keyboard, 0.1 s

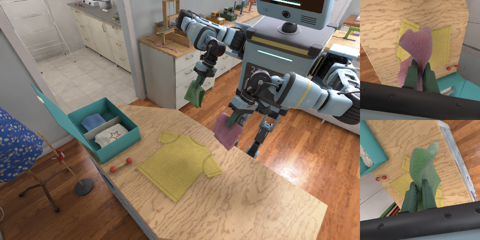R 95 540 808, -38 91 -19, 81 42 42, 10. L 216 540 525, -38 91 -19, -81 -42 -41, 10. Base. Camera 818, 0 70 71, 100 0 0

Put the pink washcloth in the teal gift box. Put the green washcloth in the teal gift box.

R> x2 L> x3 B 0 -17 0.2
